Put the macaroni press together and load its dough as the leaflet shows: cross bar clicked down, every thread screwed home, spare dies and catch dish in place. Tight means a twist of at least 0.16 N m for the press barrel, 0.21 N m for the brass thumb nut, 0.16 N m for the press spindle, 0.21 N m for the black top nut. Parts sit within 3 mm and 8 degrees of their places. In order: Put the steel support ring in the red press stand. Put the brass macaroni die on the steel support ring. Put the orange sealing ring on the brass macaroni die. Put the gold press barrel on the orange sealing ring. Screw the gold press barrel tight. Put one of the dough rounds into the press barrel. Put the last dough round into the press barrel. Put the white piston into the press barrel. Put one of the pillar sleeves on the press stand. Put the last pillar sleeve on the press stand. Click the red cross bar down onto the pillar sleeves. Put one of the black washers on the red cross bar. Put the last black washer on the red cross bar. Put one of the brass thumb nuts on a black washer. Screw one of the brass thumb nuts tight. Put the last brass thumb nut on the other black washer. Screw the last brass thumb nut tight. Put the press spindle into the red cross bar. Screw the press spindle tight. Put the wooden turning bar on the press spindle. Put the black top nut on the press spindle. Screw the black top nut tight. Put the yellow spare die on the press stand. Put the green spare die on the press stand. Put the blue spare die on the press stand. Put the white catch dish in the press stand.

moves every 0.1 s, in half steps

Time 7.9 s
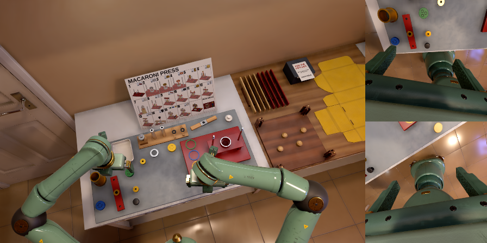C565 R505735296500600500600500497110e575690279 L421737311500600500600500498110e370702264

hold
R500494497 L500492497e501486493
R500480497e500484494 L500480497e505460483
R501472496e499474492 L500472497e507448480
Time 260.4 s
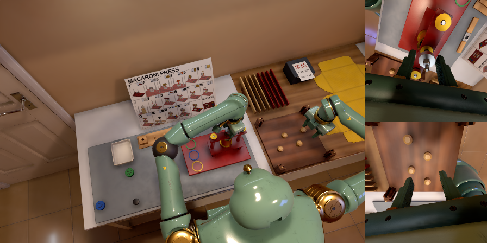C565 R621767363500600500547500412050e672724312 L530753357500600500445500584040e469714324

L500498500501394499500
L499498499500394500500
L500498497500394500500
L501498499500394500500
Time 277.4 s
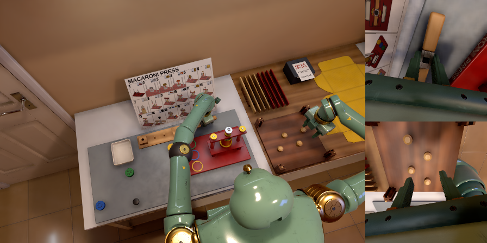C565 R621767363500600500547500412050e672724312 L506807392500600499544499410021e482735326

hold
L501472499
L503442497500502500500
L508418488500504500500e477438501
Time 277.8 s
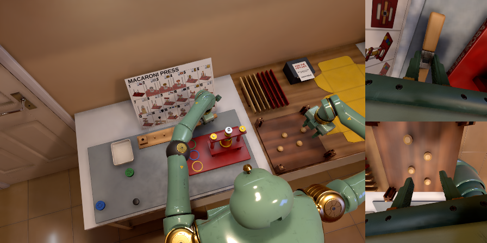C565 R621767363500600500547500412050e672724312 L507799391500600500543500410021e480731326

L513404479500504500500e476424497
L518400471499504501500e477428493
L523400465497506500500e482432490
L527404460499506499500e485430487
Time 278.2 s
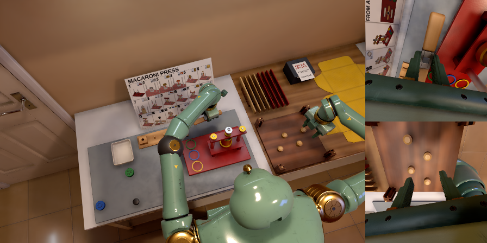C565 R621767363500600500547500412050e672724312 L511777385500600500540500408021e474714325

L530406457499506499500e489432482
L531408453497506500500
L535410451497508500500e497450482
L537412450499508499500e496456483
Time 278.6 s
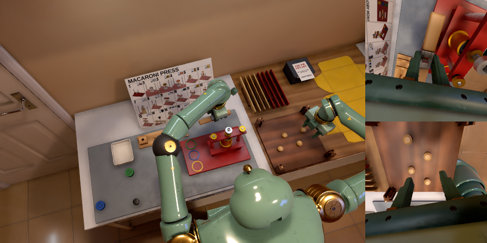C565 R621767363500600500547500412050e672724312 L518757375500600500535500406021e472700321

L536412447500506500500e503448479
L539416444499506501500e510446474
L542426444e511458478
L539444447499504499500e506470484
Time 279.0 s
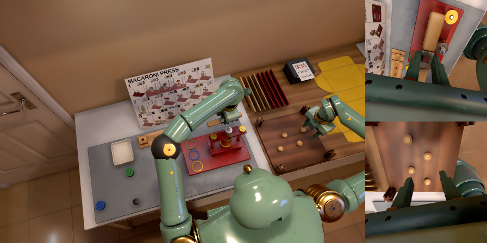C565 R621767363500600500547500412050e672724312 L527740363500600500531501405021e473690316

L534468453499504499500e504482490
L521500470
L510526485
L504522496
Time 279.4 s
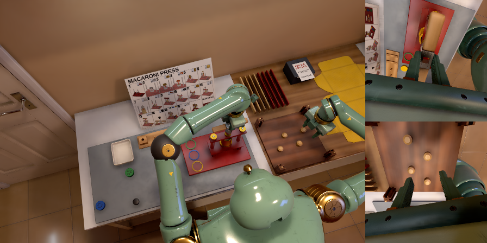C565 R621767363500600500547500412050e672724312 L531741358500600500530500405021e473688315

hold
hold
hold
L499500499
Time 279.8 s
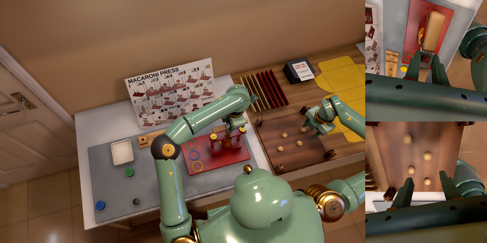C565 R621767363500600500547500412050e672724312 L531741358500600500530500405021e473689315

L499502499500502500500
L500506497
L500508497
L500510497
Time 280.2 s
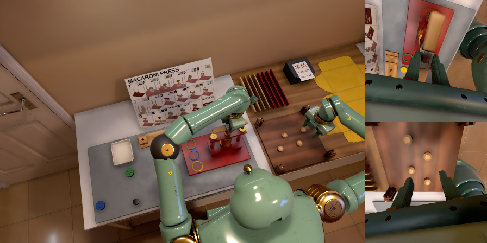C565 R621767363500600500547500412050e672724312 L531743357500600500529500404021e472690315

L499510499
L499510499
L499508499
L499508499
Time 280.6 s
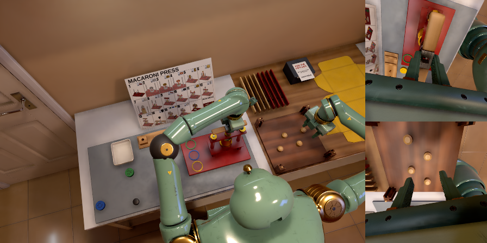C565 R621767363500600500547500412050e672724312 L531745357500600500529500404021e472691316

L500510497
L501510499
L500510500
L500510500
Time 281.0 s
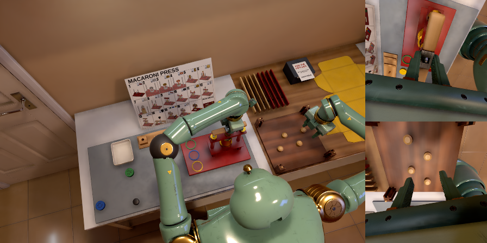C565 R621767363500600500547500412050e672724312 L531748357500600500529500404021e472692317

L499510499
L499508499
L500506500
hold
